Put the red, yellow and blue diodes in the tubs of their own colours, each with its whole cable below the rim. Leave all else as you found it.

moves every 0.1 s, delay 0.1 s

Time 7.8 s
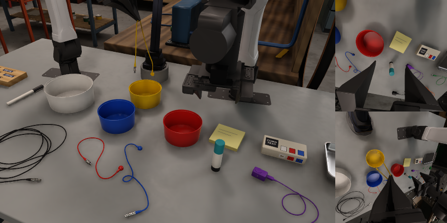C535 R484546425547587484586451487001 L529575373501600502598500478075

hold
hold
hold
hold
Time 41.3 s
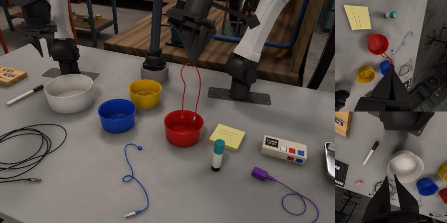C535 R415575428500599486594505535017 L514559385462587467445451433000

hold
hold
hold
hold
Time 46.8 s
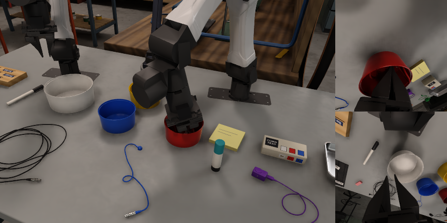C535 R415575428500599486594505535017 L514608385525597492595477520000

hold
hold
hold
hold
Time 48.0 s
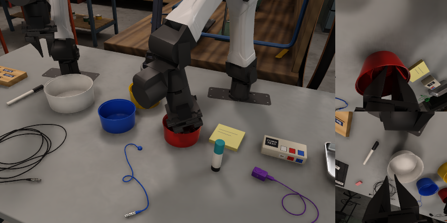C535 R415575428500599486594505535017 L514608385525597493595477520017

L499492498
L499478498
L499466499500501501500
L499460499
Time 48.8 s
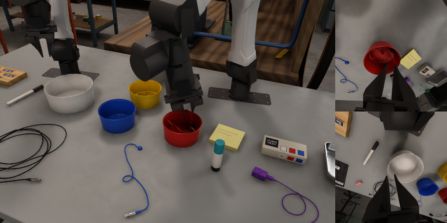C535 R415575428500599486594505535017 L515591385519598490598481502017

L502496504502536508500
L502499505502536507500
L502501505502536508500
L503502505502536508500
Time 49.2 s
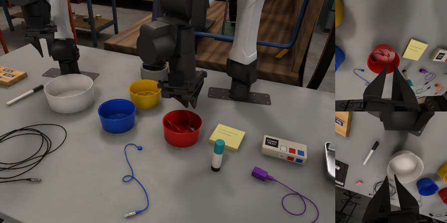C535 R415575428500599486594505535017 L515589386505599487591490460017

L502507505501532507500
L501515503501523505500
L501522502501514503500
L501524501
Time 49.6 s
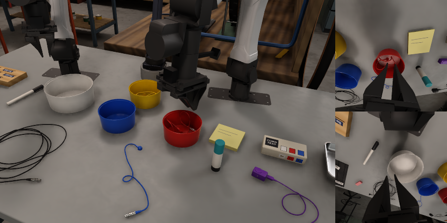C535 R415575428500599486594505535017 L516593388490599491566499425017

L500523500
L499523498
L499523497500500500500
L498522497
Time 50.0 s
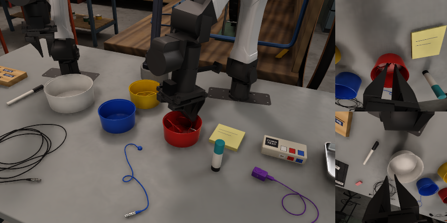C535 R415575428500599486594505535017 L516602387489599491563500423017

L498516497
L499509498
hold
hold
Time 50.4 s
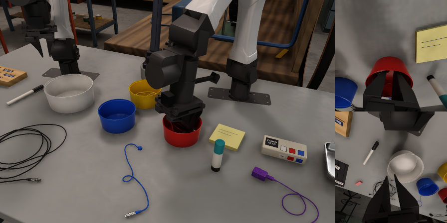C535 R415575428500599486594505535017 L515607386489599491563500423017

hold
hold
hold
hold
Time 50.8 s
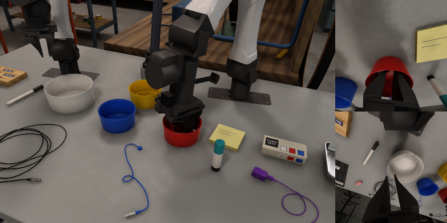C535 R415575428500599486594505535017 L515607386489599490563500423017

hold
hold
hold
L501490501
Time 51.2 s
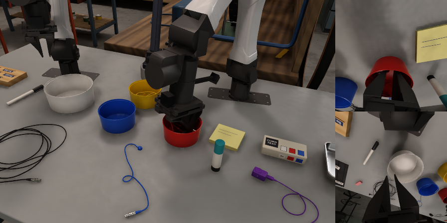C535 R415575428500599486594505535017 L515607386489599490563500423017

L500476501
L500462499
L498457497499499501500
L489459489498494501500
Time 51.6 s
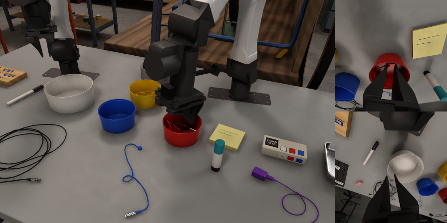C535 R415575428500599486594505535017 L515597386490599491563500423017

L480466477496488500500
L469481466494482500500
L463496458493477500500
L459506456494475500500
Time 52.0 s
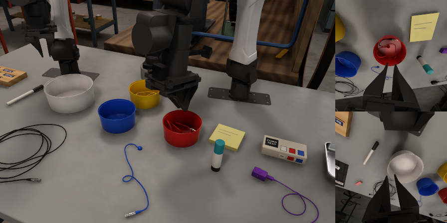C535 R415575428500599486594505535017 L506586376491598483577496436017

L460510457494475501500
L461513458495475502500
L463517460497474503500
L466521465499474504500
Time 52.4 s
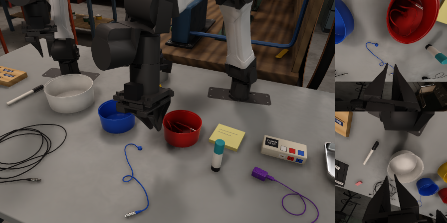C535 R415575428500599486594505535017 L492589361496596474593494463017

L471524469500474505500
L476524471501476506500
L481521476501480505500
L489513485501488503500
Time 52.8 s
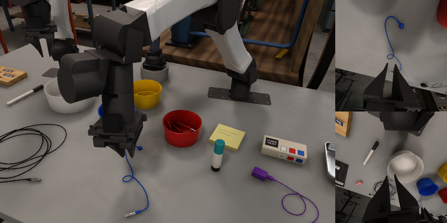C535 R415575428500599486594505535017 L478598347498596472600502499017

hold
L500502499
hold
L501504500
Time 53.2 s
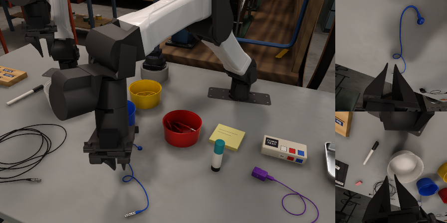C535 R415575428500599486594505535017 L476600344498596472600504506017

L503514499500501499500
L505525498501503499500
L505526499
L502517499500501500500
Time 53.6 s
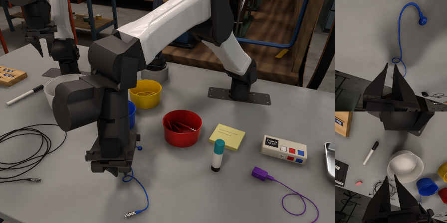C535 R415575428500599486594505535017 L477606344498596473600503504017

L500512499
L502511499
L501511500
hold
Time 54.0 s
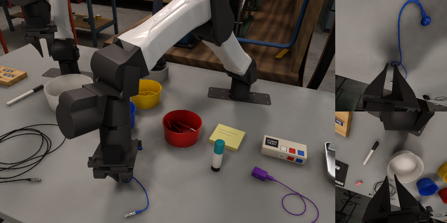C535 R415575428500599486594505535017 L477609344497596472600504504016

hold
L501511500500500499497
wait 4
L502511500501500499497
hold
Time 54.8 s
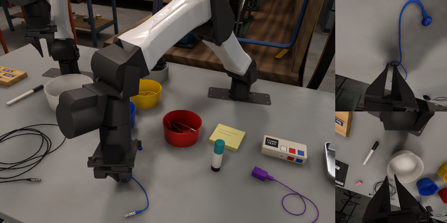C535 R415575428500599486594505535017 L476609344497596472600504504013

L502511501501500499497
hold
L502511501501500498497
hold
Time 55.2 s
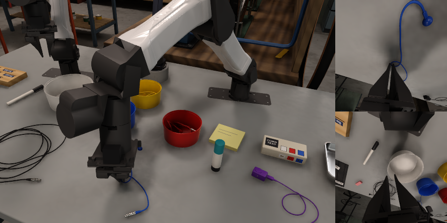C535 R415575428500599486594505535017 L476609344496596471600505504005

hold
hold
hold
L502497500501500499500
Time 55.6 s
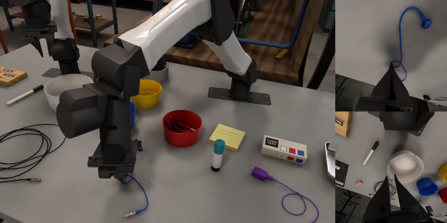C535 R415575428500599486594505535017 L476609344497596471600505504000

L502483501
L500468503501499502500
L500458504500498505500
L498447509499498509500
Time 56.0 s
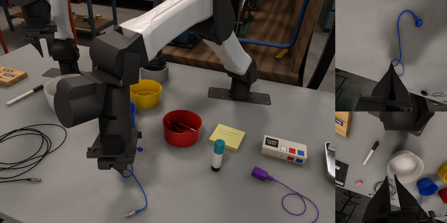C535 R415575428500599486594505535017 L477599345495596473600506505000

L497440512498497512500
L497436514497496514500
L497437515498496515500
L497441518499496515500
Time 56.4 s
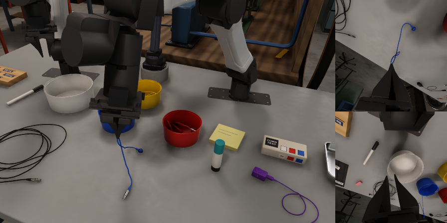C535 R415575428500599486594505535017 L476579349482594470597521508000

L496443523500496514500
L497448530501495513500
L494454539501495513500
L492467549503496511500
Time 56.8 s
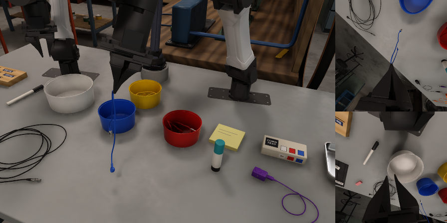C535 R415575428500599486594505535017 L474558359467589469591539514000

L492480555504496509500
L492491559506496507500
L492497559506497505500
L492499553505497504500
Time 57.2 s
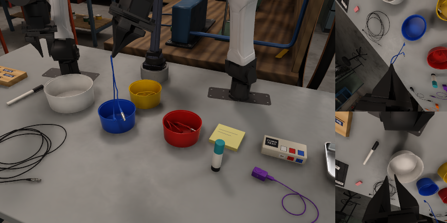C535 R415575428500599486594505535017 L471551381458587473585548522000

L494500544504497504500
L497499527
hold
hold
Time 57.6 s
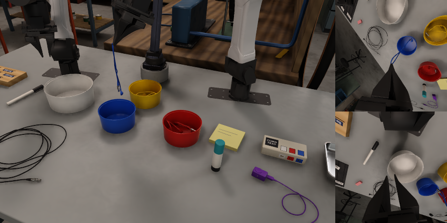C535 R415575428500599486594505535017 L469551396456587477583549526000

L500499500
hold
hold
hold
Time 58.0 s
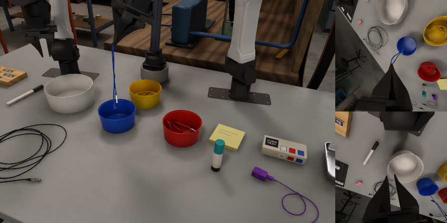C535 R415575428500599486594505535017 L469551396456587477583549526000

hold
hold
hold
hold
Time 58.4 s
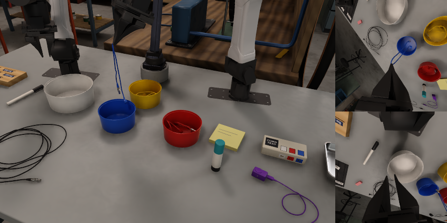C535 R415575428500599486594505535017 L469551396456587477583549526000

hold
hold
hold
hold
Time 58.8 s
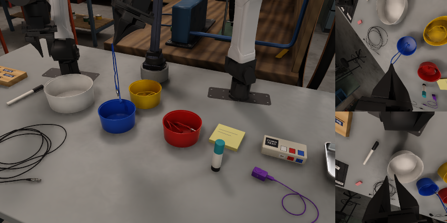C535 R415575428500599486594505535017 L469551396456587477583549526000

hold
hold
hold
hold
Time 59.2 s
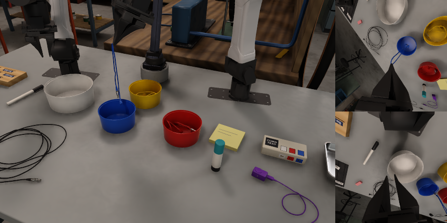C535 R415575428500599486594505535017 L469551396456587477583549526000

hold
hold
hold
hold
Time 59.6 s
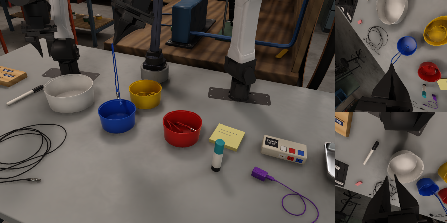C535 R415575428500599486594505535017 L469551396456587477583549526000

hold
hold
hold
hold
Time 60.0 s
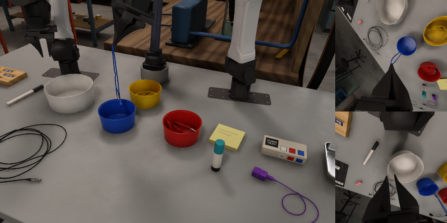C535 R415575428500599486594505535017 L469551396456587477583549526000

hold
hold
hold
hold
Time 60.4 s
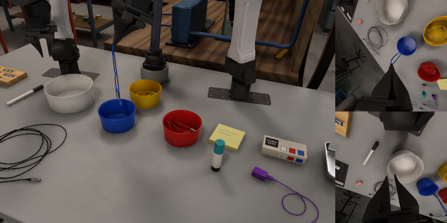C535 R415575428500599486594505535017 L469551396456587477583549526000

hold
hold
hold
hold
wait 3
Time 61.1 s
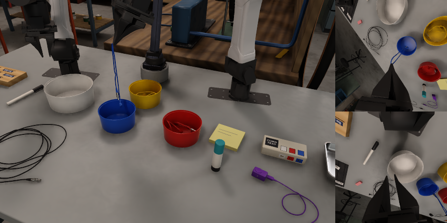C535 R415575428500599486594505535017 L469551396456587477583549526000

hold
hold
hold
hold
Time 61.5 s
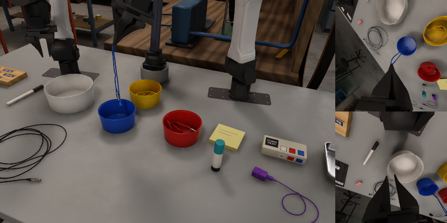C535 R415575428500599486594505535017 L469551396456587477583549526000

hold
L501513501
L503527503
L510535508
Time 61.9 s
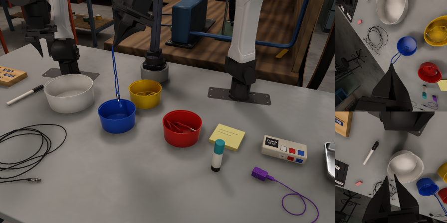C535 R415575428500599486594505535017 L470556397456587476583549526000

L515530512
L524524518500499501500
L529519517501496500500
L522517493503484498500
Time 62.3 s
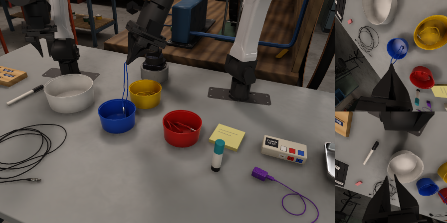C535 R415575428500599486594505535017 L478567402456587476582549528000

L509517467504472496500
L490518457505474497500
L477518460505483499500
L464516469506497501500
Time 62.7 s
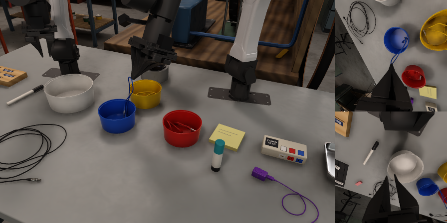C535 R415575428500599486594505535017 L478573391468590470572544554000

L455514475508509504500
L450514477509518507500
L452515478508522508500
L460517483504529508500
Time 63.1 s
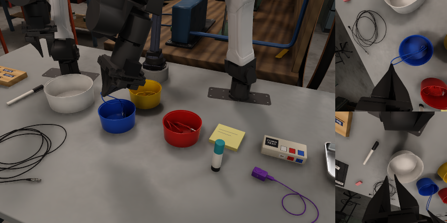C535 R415575428500599486594505535017 L460578381459590485576543548000

L471518491499534509500
L497517509493536507500
L519513527487535506500
L529509539483536505500
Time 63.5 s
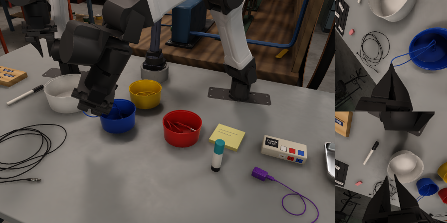C535 R415575428500599486594505535017 L454585383446584504584554501000

L525507542483536505500
L510506541490539502500
L500508538497542497500
L497508528498544496500
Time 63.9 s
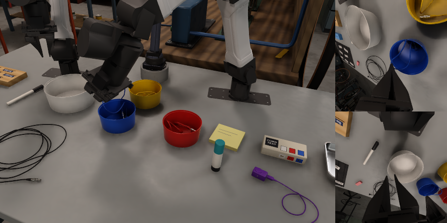C535 R415575428500599486594505535017 L460588397448584516572554456000

L502508518494543498500
L509507508489545503500
L513507502486545508500
L515509499486545510500
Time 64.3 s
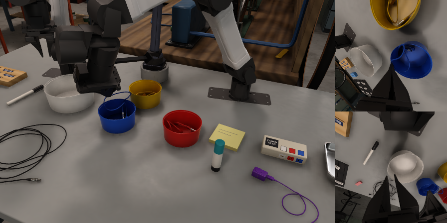C535 R415575428500599486594505535017 L462591402464587534526544414000

L515513501485546510500
L514520505484545508500
L514527507483545503500
L515531494485538491500
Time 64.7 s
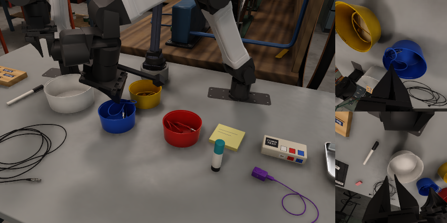C535 R415575428500599486594505535017 L468599404478591534464525410000

L516529479488528482500
L512522481492516484500
L507511492497507491500
hold
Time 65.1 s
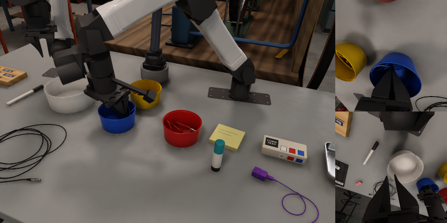C535 R415575428500599486594505535017 L472607398502597526446523419000

hold
hold
hold
hold
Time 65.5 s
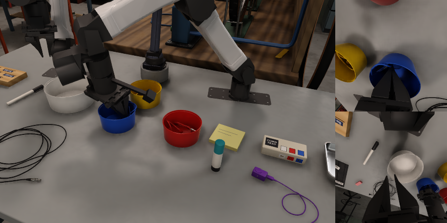C535 R415575428500599486594505535017 L472606398502597526446523419000

hold
hold
hold
hold
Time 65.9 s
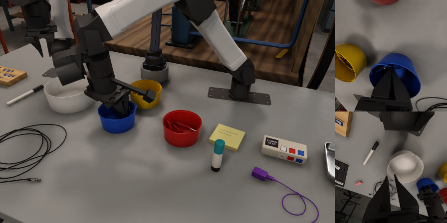C535 R415575428500599486594505535017 L472606398502597526446523419000

L496502497495505506500
L492502494489511512500
L490501492485515516500
L487499490483518519500
L485499489482518521500
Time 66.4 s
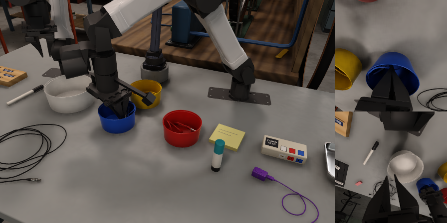C535 R415575428500599486594505535017 L470607396492599514435505424000

L486500490482518521500
L488500492484517518500
L490500494487514515500
L493500496492508509500
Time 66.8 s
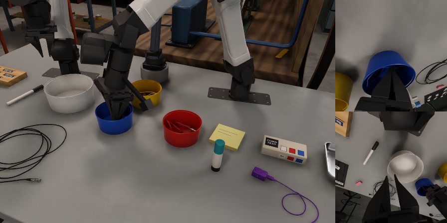C535 R415575428500599486594505535017 L464607392463593495422467448000

hold
hold
hold
hold
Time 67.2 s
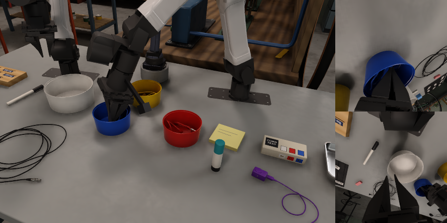C535 R415575428500599486594505535017 L462607391458590493422460453000

hold
hold
hold
hold
